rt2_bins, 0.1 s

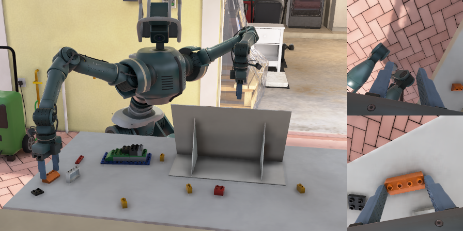R 150 -725 31, -1 0 -100, -32 95 1, 63. L 388 139 173, 0 0 -100, 61 -80 0, 40. Base. Camera 1402 -1509 737, -61 72 -33, 76 65 1

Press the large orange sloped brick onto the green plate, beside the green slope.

0 128 128 133 128 128 139 133 128 128 128 128 128 128 163 128 128 128
